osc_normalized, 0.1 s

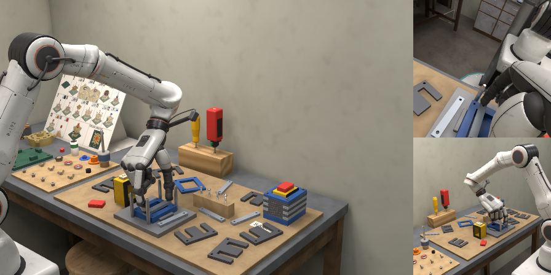R 490 -140 871, 1 -24 -97, -100 4 -2, 44, tips 21 23 177, 21 113 178, 9 64 89, -14 61 80, -31 59 72. Base. Camera -414 -1049 1496, 73 59 -33, 62 -78 -2

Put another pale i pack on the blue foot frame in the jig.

[0.000, 0.000, 0.000, 0.000, 0.000, 0.000, 0.38, -0.003, -0.048, 0.003, -0.003, 0.040, 0.002, 0.000, 0.002, 0.027, 0.000, -0.014, 0.024, 0.000, -0.004, 0.017, 0.000, 0.000, 0.000]
